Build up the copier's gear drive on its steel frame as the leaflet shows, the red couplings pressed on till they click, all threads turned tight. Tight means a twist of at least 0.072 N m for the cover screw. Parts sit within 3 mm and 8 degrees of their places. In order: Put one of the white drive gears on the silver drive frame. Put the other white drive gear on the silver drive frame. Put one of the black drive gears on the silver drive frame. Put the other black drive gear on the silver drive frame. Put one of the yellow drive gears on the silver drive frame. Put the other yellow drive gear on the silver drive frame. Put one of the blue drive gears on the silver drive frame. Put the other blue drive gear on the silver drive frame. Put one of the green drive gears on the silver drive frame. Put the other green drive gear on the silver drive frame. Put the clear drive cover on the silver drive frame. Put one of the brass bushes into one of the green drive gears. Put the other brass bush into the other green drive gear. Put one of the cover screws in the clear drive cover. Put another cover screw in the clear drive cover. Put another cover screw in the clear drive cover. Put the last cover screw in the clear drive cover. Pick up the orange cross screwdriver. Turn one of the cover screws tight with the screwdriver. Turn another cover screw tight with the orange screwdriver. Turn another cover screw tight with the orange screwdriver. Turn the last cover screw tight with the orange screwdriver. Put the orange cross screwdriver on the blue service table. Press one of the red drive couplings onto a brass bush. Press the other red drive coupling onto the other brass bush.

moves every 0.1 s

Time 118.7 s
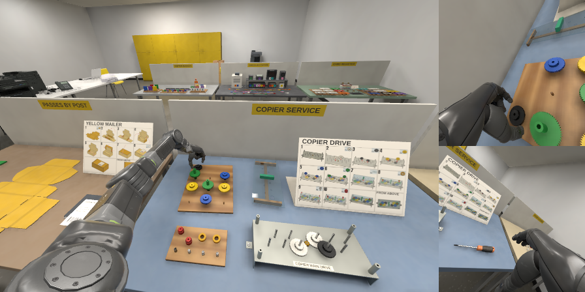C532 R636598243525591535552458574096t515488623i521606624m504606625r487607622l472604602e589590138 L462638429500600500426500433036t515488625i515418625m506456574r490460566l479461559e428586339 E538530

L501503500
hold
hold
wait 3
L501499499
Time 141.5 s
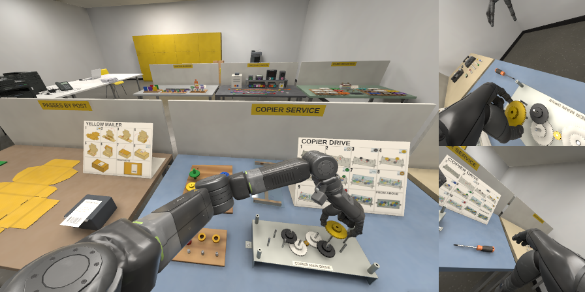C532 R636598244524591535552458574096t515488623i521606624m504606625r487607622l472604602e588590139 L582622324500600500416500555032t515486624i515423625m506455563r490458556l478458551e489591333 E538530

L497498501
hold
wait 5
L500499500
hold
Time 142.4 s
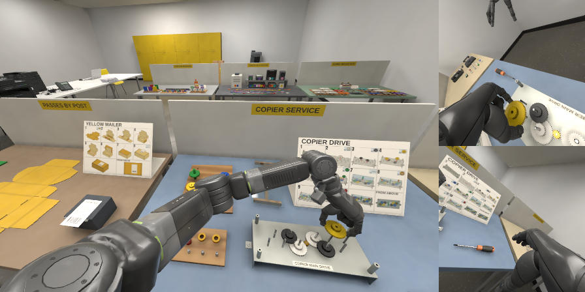C532 R636598244524591535552458574096t515488623i521606624m504606625r487607622l472604602e588590139 L581622324500600500416500555032t515486624i515423625m506455563r490458556l478458551e488591333 E538530

L500500500
L500501500
L499503500
L499504500
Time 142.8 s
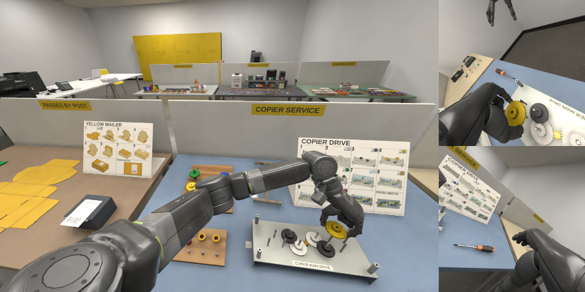C532 R636598244524591535552458574096t515488623i521606624m504606625r487607622l472604602e588590139 L582623324500600500416500555032t515486624i515423625m506455563r490458556l478458551e489591333 E538530

L499503500
L499501500
hold
hold
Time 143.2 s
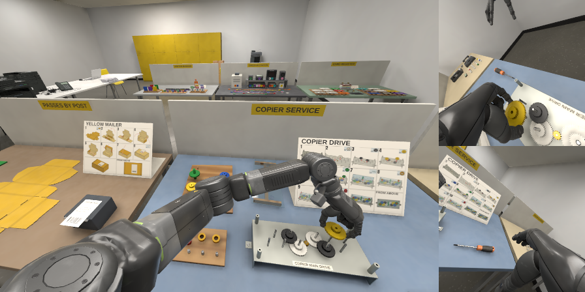C532 R636598244524591535552458574096t515488623i521606624m504606625r487607622l472604602e588590139 L582624324500600500416500555032t515486624i515423625m506455563r490458556l478458551e488591332 E538530

hold
L499506500
L499514500
L499519500
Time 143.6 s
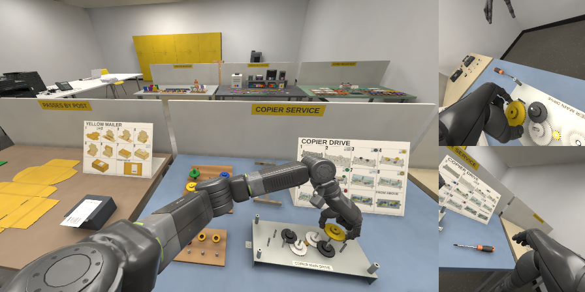C532 R636598244524591535552458574096t515488623i521606624m504606625r487607622l472604602e588590139 L582627324500600500417500555032t515486624i515423625m506455563r490458556l478458551e488593332 E538530

L499518500
L499514500
L499510500
L499506500
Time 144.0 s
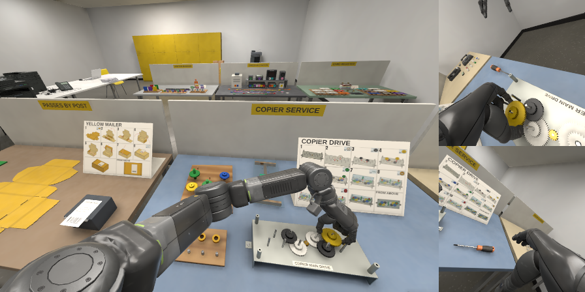C532 R636598244524591535552458574096t515488623i521606624m504606625r487607622l472604602e588590139 L582633324500600500416500555032t515486624i515423625m506455563r490458556l478458551e488596331 E538530

L499503500t501487498i501512498r500499500
Lt500496500i500504500
Lt500501500i500499500r500501500
Lt500501500i500499500r500501500
Lt500502500i500498500
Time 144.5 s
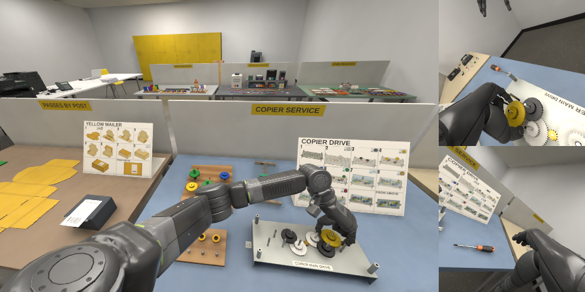C532 R636598244524591535552458574096t515488623i521606624m504606625r487607622l472604602e588590139 L582634324500600500416500555036t515489624i515420625m506455563r490458556l478458550e488596330 E538530

Lt500502500i500498500
Lt500503500i500497500
Lt500501500i500497500m500501503r500501502l500501502
Lm500501506r500501506l501502505
Lm500500506l500501504
Lm500500506l501501506
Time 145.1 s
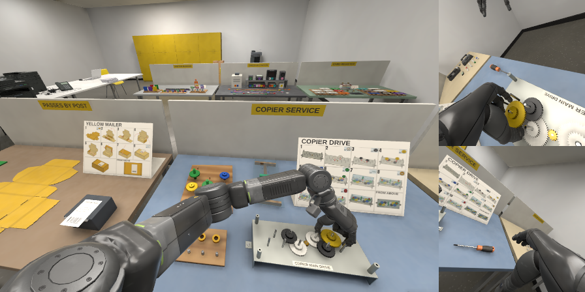C532 R636598244524591535552458574096t515488623i521606624m504606625r487607622l472604602e588590139 L582634324500600500416500555039t515490624i515417625m506456568r490460561l478460555e488596330 E538530

Lm500500505r500500502
Lm500501504r500500502l501501503
Lm500500503r500500502
L499496500r500500502l500500501
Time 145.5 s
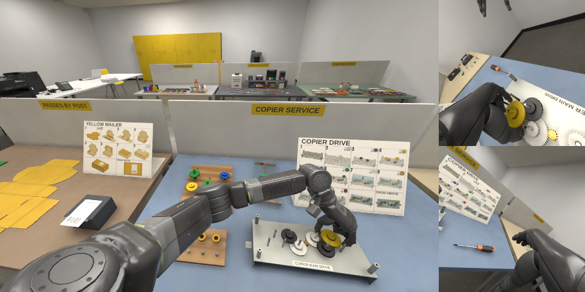C532 R636598244524591535552458574096t515488623i521606624m504606625r487607622l472604602e588590139 L582634324500600500416500555039t515490624i515417625m506457574r490460564l479461559e488596330 E538530

L499490500r500500502
L499481501t500499500
L499472501r500500501
L493470504t500502500i500497500
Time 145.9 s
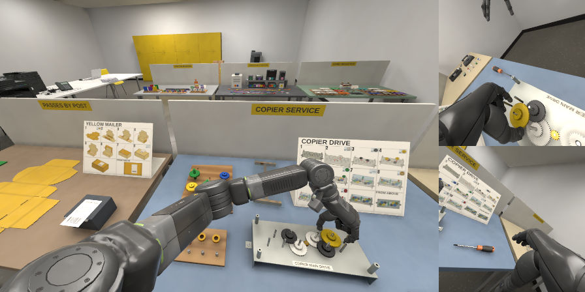C532 R636598244524591535552458574096t515488623i521606624m504606625r487607622l472604602e588590139 L582627324500600500416500555038t515490624i515417625m506456574r490460566l479461559e488593332 E538530

L483476509500499500500
L470486517i500498500
L458497523
L450504527500499500500e454505514
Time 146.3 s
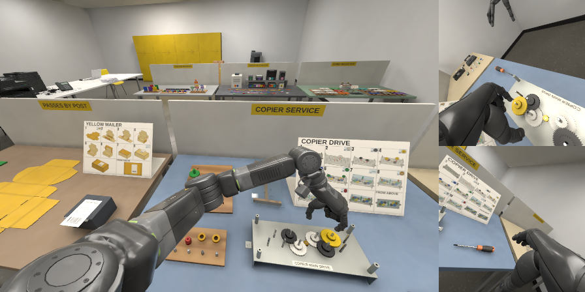C532 R636598244524591535552458574096t515488623i521606624m504606625r487607622l472604602e588590139 L571621330500600500416500554042t515492624i515414625m506456574r490460566l479461559e479593336 E538530

L448505529e451504512
L449505528499499500500e453503509
L449506528499499500500e454502505
L449506528
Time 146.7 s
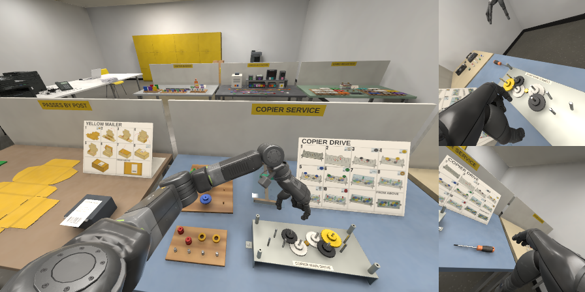C532 R636598243524591535552458574096t515488623i521606624m504606625r487607622l472604602e588590139 L551624341501600500415501553042t515492624i515414625m506456574r490460566l479461559e459594340 E538530

L448506528500499500500
L448506528
L449505529500499500500
L450505529500499501500
